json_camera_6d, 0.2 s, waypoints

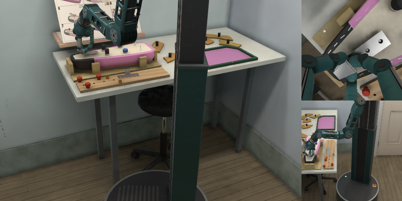R -330 -250 1720, -8 78 62, 69 49 -53, 9, tips 0 -18 149, 3 2 148, -14 8 149. Base. Camera 1549, 1 -87 -49
{"arm": {"position": [-0.330, -0.250, 1.720], "rotation": [0.720, -0.387, 0.577, 0.690, 0.492, -0.531], "gripper": 0.009, "thumb": [0.000, -0.018, 0.149], "index": [0.003, 0.002, 0.148], "middle": [-0.014, 0.008, 0.149]}, "base": [0.000, 0.000, 0.000]}

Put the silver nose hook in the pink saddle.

{"arm": {"position": [-0.330, -0.246, 1.722], "rotation": [0.719, -0.390, 0.575, 0.690, 0.494, -0.529], "gripper": 0.018, "thumb": [0.000, 0.007, 0.133], "index": [-0.022, -0.014, 0.127], "middle": [0.016, -0.009, 0.125]}, "base": [0.000, 0.000, 0.000]}
